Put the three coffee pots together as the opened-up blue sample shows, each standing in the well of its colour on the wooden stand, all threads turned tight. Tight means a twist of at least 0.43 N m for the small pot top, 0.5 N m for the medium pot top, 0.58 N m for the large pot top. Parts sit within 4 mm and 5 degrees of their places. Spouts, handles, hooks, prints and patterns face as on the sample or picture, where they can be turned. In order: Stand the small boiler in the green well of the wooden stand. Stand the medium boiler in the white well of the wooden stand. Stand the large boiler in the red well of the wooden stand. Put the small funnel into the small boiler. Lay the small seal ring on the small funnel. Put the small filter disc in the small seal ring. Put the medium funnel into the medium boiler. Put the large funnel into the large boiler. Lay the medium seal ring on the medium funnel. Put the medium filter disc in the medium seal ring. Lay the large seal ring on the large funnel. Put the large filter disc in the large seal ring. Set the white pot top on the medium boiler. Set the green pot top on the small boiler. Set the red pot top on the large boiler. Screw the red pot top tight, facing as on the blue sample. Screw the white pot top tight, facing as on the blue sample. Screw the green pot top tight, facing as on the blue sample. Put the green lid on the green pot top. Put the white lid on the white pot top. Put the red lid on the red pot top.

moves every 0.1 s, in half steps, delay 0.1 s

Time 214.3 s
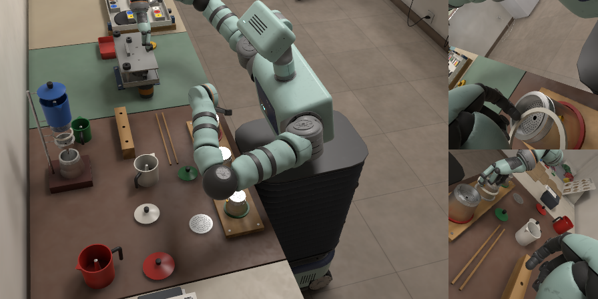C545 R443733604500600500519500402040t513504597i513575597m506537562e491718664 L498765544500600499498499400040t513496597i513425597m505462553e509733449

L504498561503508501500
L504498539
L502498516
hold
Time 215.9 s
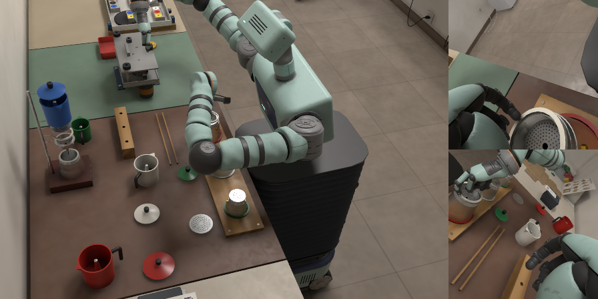C545 R443733604500600500519500402040t513504597i513575597m506537562e491718664 L498770556499599487494487401040t513496597i513425597m505462553e499730467

L502500495506500500500
L502500495513500499500
L502500495515500499500
L502500495513500499500
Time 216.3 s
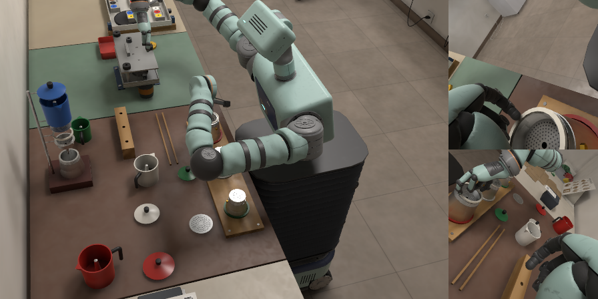C545 R443733604500600500519500402040t513504597i513575597m506537562e491718664 L498771556499600494494494400040t513496597i513425597m505462553e500733464

L503500497509500501500t499491499
L504500499504500500500
hold
hold
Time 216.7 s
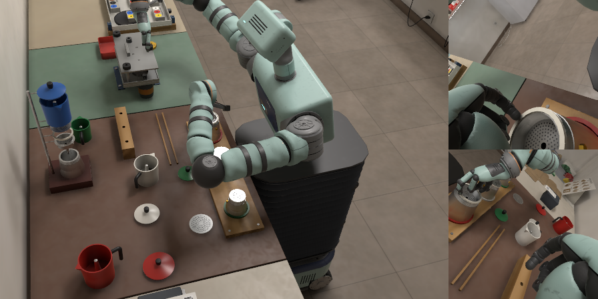C545 R443733604500600500519500402040t513504597i513575597m506537562e491718664 L498771556500600500494500400040t513496597i513425597m505462553e502736461

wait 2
L502496499t500493499i501508500
L502494499t500498500i500503500
L504492499t500501501i500499501
L504492499t500502502i500498502
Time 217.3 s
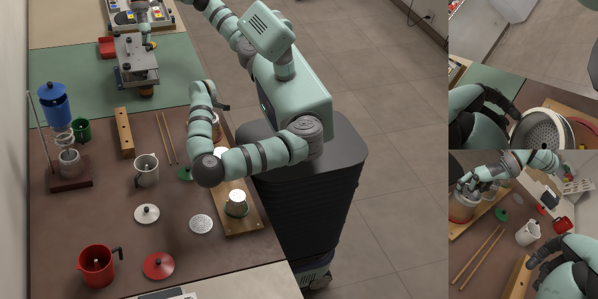C545 R443733604500600500519500402040t513504597i513575597m506537562e491718664 L498771556500600500494500400040t513496597i513425597m505462553e502736461

L502492499t500502503i500497503
L502492499i500498503m500501504
L504488499t500502502m500500505
L504480499m500500505
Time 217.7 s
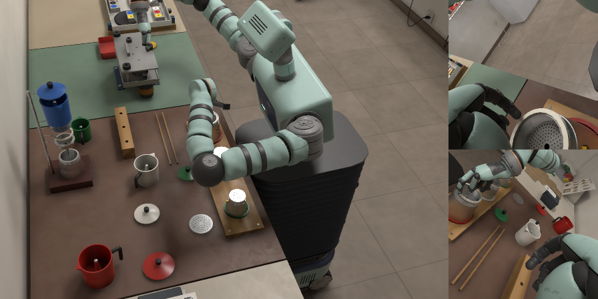C545 R443733604500600500519500402040t513504597i513575597m506537562e491718664 L498770556500600500494500400043t512498599i513422600m505463554e501735461

L504470499m500500505
L502462499m500501504
L502460499m500501503
L501466497m500500502
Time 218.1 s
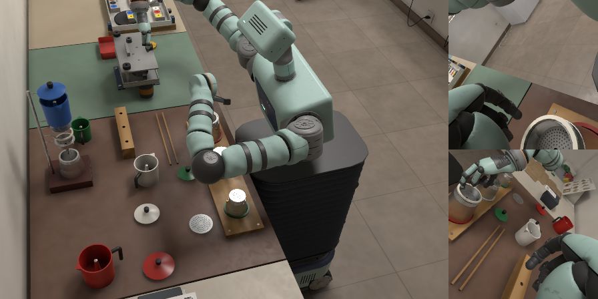C545 R443733604500600500519500402040t513504597i513575597m506537562e491718664 L498764556500600500494500400044t513499600i513422601m505463560e501732462

L504478499
L504492499
hold
hold
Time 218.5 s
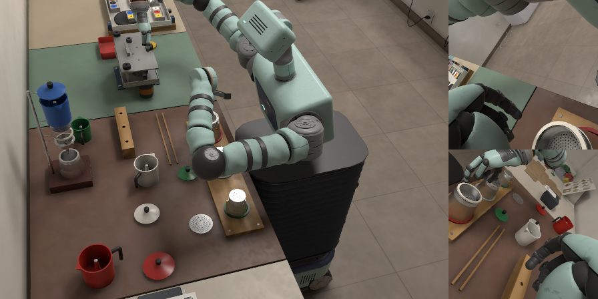C545 R443733604500600500519500402040t513504597i513575597m506537562e491718664 L498760556500600500494500400044t512499600i513422601m505463562e501729462

Lt500501500i500498500m500500501
Lt501508501i501490499m500497510
Lt501521498i503479495m498477530
Lt500527492i505473490m498445532
Lt500524488i504478490m499433518
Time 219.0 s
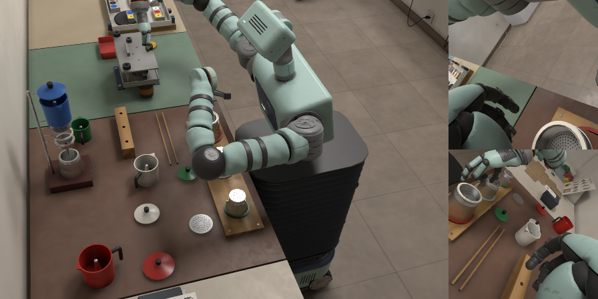C545 R443733604500600500519500402040t513504597i513575597m506537562e491718664 L498760556500600500494500400069t513512601i514407599m504454583e501730462

Lt499514489m500450501
Lt500506493m501475494
Lm500489495
hold
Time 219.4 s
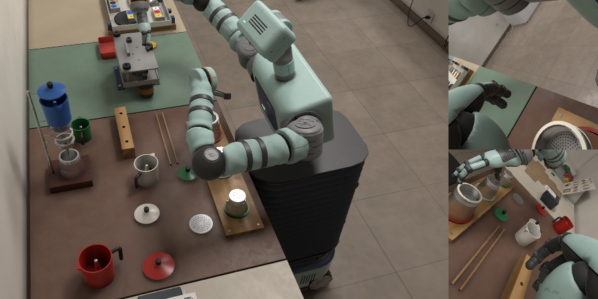C545 R443733604500600500519500402040t513504597i513575597m506537562e491718664 L498760556500600500494500400081t513531589i517390590m503394593e501730462

L502498489t500495505i500507505m500505504e506496489
L501500470500496500500t500490509i500512509m500512509
L502502450500492500500t500489509i500513509m500512509
L503504435500492500500t500491506i500512508m500511508
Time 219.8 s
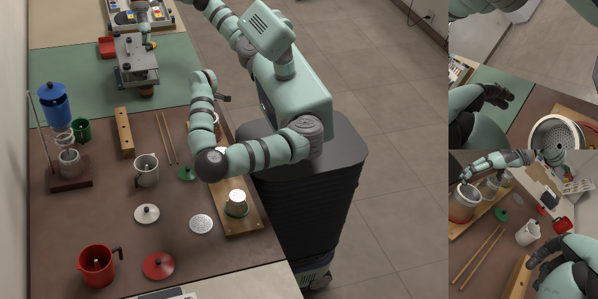C545 R443733605500600500519500402040t513504597i513575597m506537562e491718664 L498760551500600500496500400081t513525595i517398596m503398598e503729459

L502506420500492500500i500512507m500512506
L500508410500492500500t500496502i500512506m500512504
L501508403500492500500t500495502i500513503m500512502
L500508399499492498500t500494504i500512502m500510501
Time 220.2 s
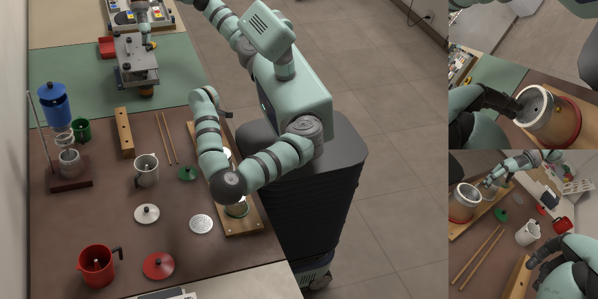C545 R443733604500600500519500402040t513504597i513575597m506537562e491718664 L498762533500600500503500400081t513517600i517412605m503412605e514732443

L500508399497492499500t500493504i500510500
L500508399498492501500t500492503i501504500m500505500
L500508399498492501500t500488502i500503500m500505500
L500508399497492499500t500487501i500501500
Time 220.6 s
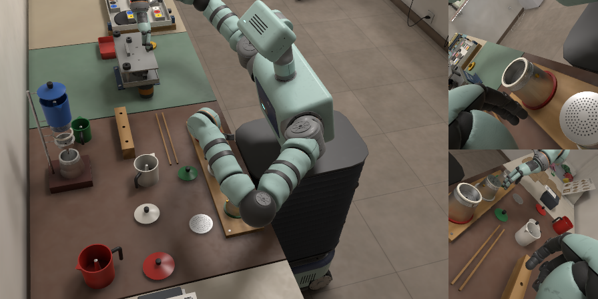C545 R443733604500600500519500402040t513504597i513575597m506537562e491718664 L497764511499600500509500400074t513509604i518424606m504421605e532733428

L500508399499492498500t500490500
L500508399500492500500t500494501i500507500m500504500
L500508399498492501500t499500500i501500500m500501500
L500508399497492499500t500493500i500503500m500502500
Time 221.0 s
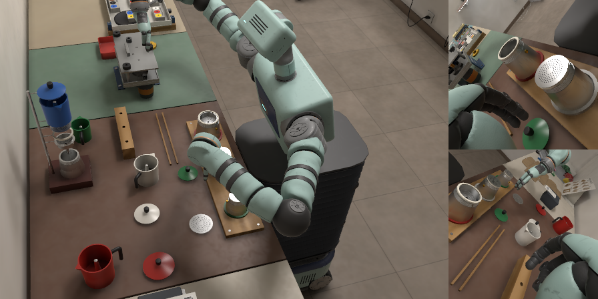C545 R443733604500600500519500402040t513504597i513575597m506537562e491718664 L497767489500600500515500401058t513497605i517427606m504425605e552731420

L499512402500492500500t500483499i500507500m500504500
L500518404500492500500t500500499i500498500m500499500
L500530416497492499500
L501546440498492501500
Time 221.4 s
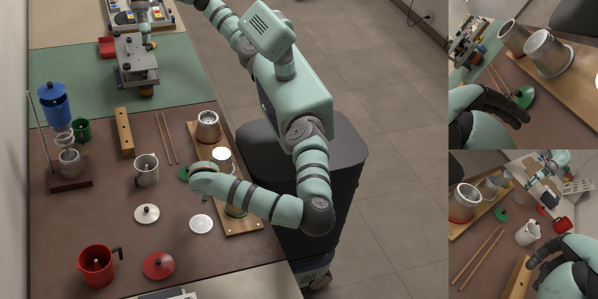C545 R443733604500600500519500402040t513504597i513575597m506537562e491718664 L496771467500600501521500402049t513490605i518429606m504427605e566727419

L500552466498492501500
L501548487498492501500t500502500
L501532497498492501500
L503512501
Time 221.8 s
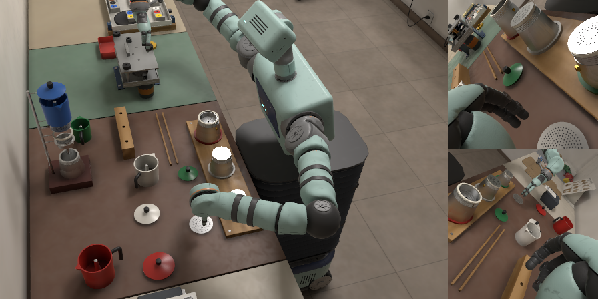C545 R443733604500600500519500402040t513504597i513575597m506537562e491718664 L496782461500600500527500404059t513496604i518425606m504425605e569728418

L503500501
hold
hold
L501518504
L502538506
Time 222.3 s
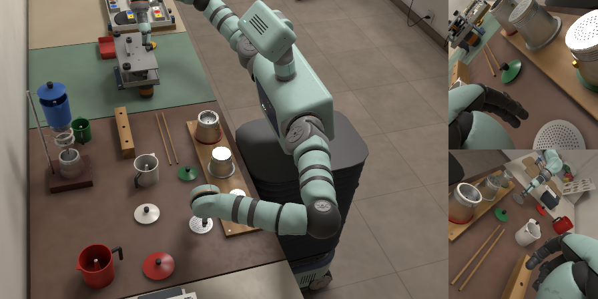C545 R443733604500600500519500402040t513504597i513575597m506537562e491718664 L496783461500600499528499404059t513497604i518425606m504425605e569729418

L501540504
L501530504
L503516501
hold
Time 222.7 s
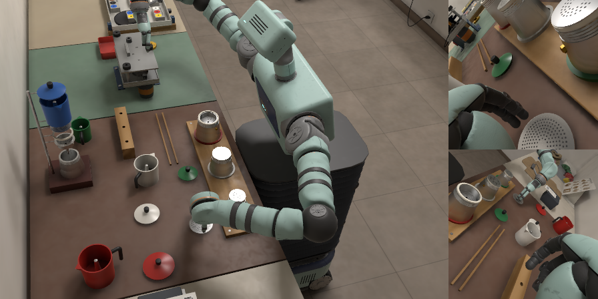C545 R443733604500600500519500402040t513504597i513575597m506537562e491718664 L496791462500600500528500404059t513497604i518425606m504425605e568732418

L503498501
hold
hold
L502500499
L502504499
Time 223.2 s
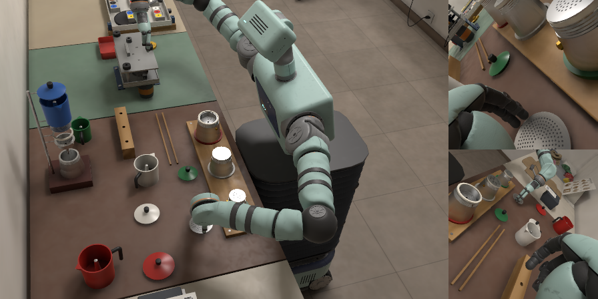C545 R443733604500600500519500402040t513504597i513575597m506537562e491718664 L496792462500600499528499404059t513497604i518425606m504425605e568733418

L503506501
L503506501
hold
hold
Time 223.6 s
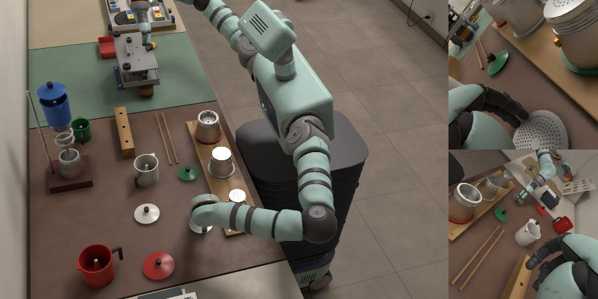C545 R443733604500600500519500402040t513504597i513575597m506537562e491718664 L496793462500600499528500404059t512497604i518425606m503425605e568733418

Lt500494500i500504499m500505500
hold
Lt500494500i500505500
Lt500499500i500506500m500505500
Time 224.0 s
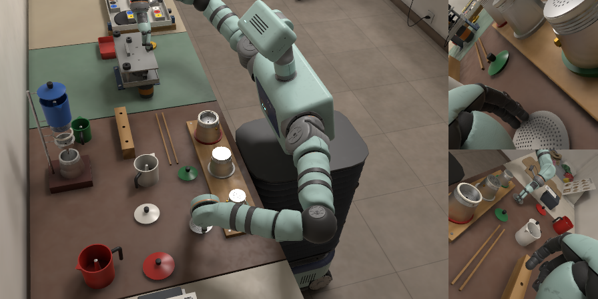C545 R443733604500600500519500402040t513504597i513575597m506537562e491718664 L496793462499600500528500404054t512494604i518428605m503426605e568733418

hold
Li500501500
Lm500505500
Lm500502500
Lt500493500i500504500
Lt501488500i500508500m500503500
Lt501484499i500511499m500505500
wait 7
L502502499
L502500499
L504494499
L504490499
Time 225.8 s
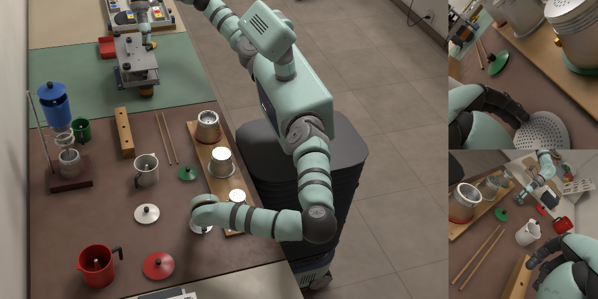C545 R443733604500600500519500402040t513504597i513575597m506537562e491718664 L496793462500600500528500404054t512495604i518429605m503427605e568733418

L502476499500502500500
L503460501500504500500
L503442501500506500500
L501426504500508500500e494474502
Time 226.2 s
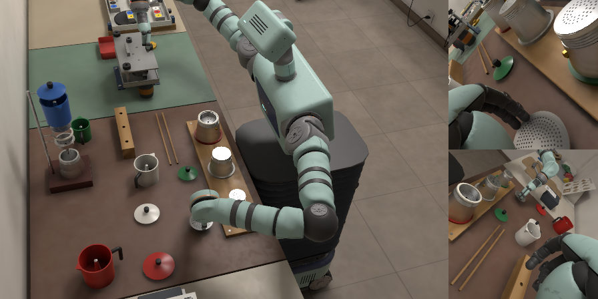C545 R443733604500600500519500402040t513504597i513575597m506537562e491718664 L496787462500600499526500404054t512495604i518429605m503427605e568731418

L502420521500510500500
L503424548500508500500
L503442576500508500500
L502466595502508499500
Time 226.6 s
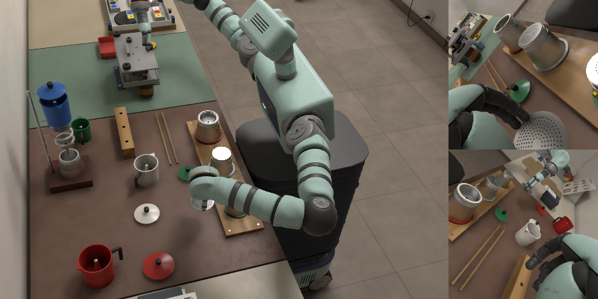C545 R443733604500600500519500402040t513504597i513575597m506537562e492717664 L496771469499600499520499402054t512495604i518429605m503427605e567726419

L503482604502508499500
L505486607502508499500
L505488607502508499500
L505488607500508500500
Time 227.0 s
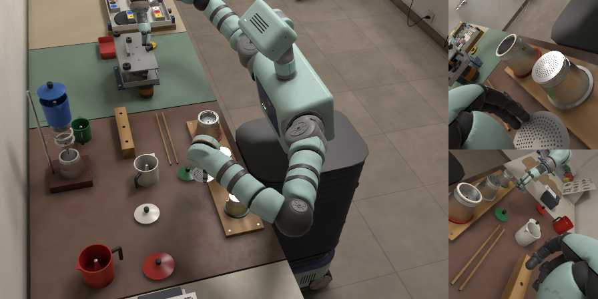C545 R443733604500600500519500402040t513504597i513575597m506537562e491717664 L497767492500600499514499401054t512495604i518429605m503427605e553730420

L505488607501508502500
L503488608503510501500
L503488608503510501500e401506555
L505488607503508501500e407498564
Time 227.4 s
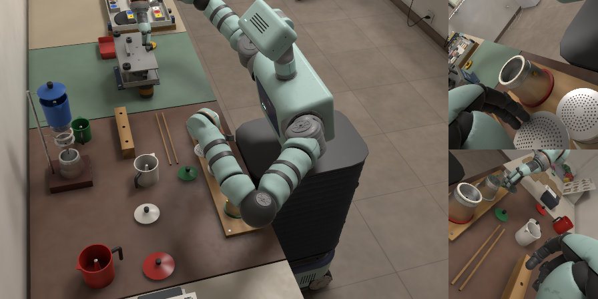C545 R443733604500600500519500402040t513504597i513575597m506537562e491717664 L497765516500600499507499400054t512495604i518429605m503427605e533733428

L505488607502508499500e410498573
L505488607502508499500e417494581
L504490601503508501500
L503490593503508501500
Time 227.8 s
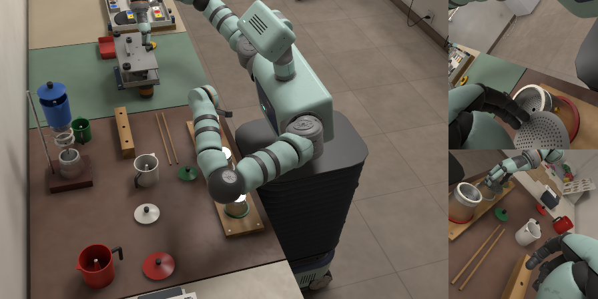C545 R443733604500600500519500402040t513504597i513575597m506537562e491718664 L498762539500600498501498400054t512495604i518429605m503427605e513731445

L504494578503508501500
L502500557503508501500
L503504535503506501500
L503500514
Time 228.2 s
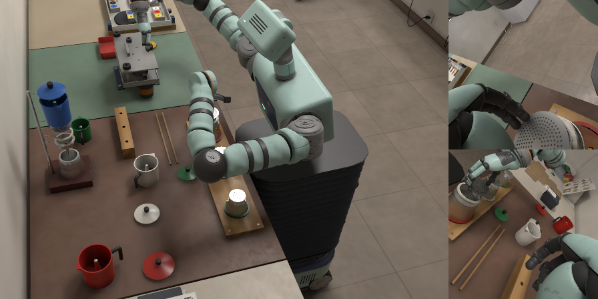C545 R443733604500600500519500402040t513504597i513575597m506537562e491718664 L498762555500600499494499400054t512495604i518429605m503427605e502730460

hold
hold
hold
L503508501
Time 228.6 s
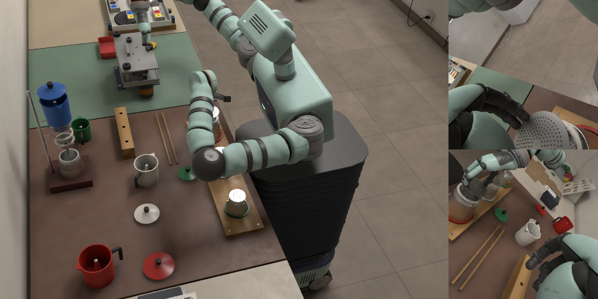C545 R443733604500600500519500402040t513504597i513575597m506537562e491718664 L499762556500600500494500400054t512495604i518429605m503427605e502731462

L503518501503500501500
L504518500
L504516499501500502500
L504514499
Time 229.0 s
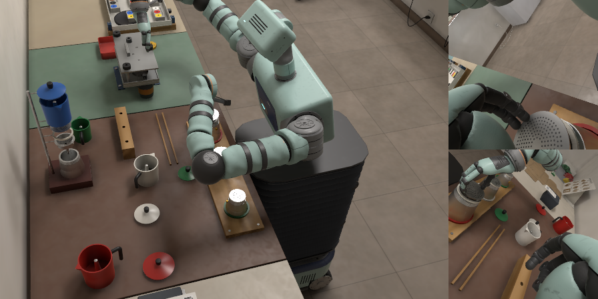C545 R443733604500600500519500402040t513504597i513575597m506537562e491718664 L499766556499600501494501400054t512495604i518429605m503427605e502733461

L502510499
L502506499
L502504499
hold
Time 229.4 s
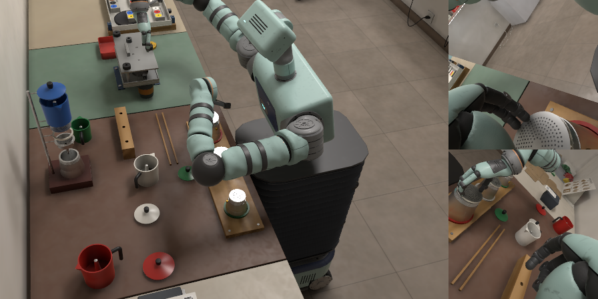C545 R443733604500600500519500402040t513504597i513575597m506537562e491718664 L499769556499600501494500400054t512495604i518429605m503427605e502735461

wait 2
L504496499
Lt501489500i499506500m500502500
L504494499t500498500i499499500m500498500
L502494499t500504500i499494500m500495500
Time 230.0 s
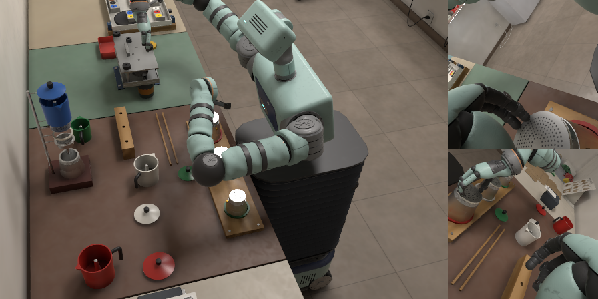C545 R443733604500600500519500402040t513504597i513575597m506537562e491718664 L499769556499600500494500400054t512495604i518429605m503427605e502735461

L502494499t500505500i500493500m500495500
L504494499
L504486499i500498500
L502478499
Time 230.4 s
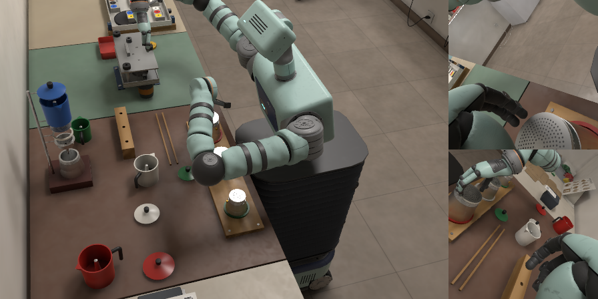C545 R443733604500600500519500402040t513504597i513575597m506537562e491718664 L499768556499600501494500400063t512498604i518422605m503422605e502734461

L502468499
L500462496500498500500t500503500i500498500m500498500
L483472477500490500500t500508500i500492500m500492500
L461488455500480500500t500513498i500487498m500487499
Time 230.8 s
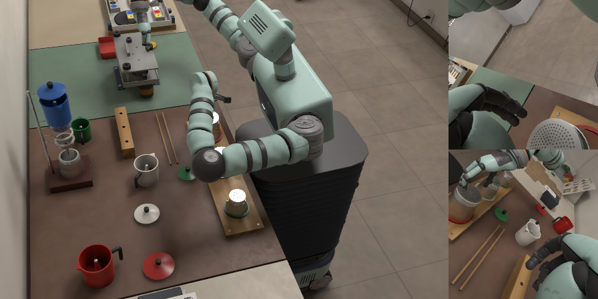C545 R443733604500600500519500402040t513504597i513575597m506537562e491718664 L498762556499600500494500400065t512500604i518422605m503422605e502731462

L446502437500474500500m500488499
L435508426500474500500i500494498
L432510423500474500500
L430510424500474500500
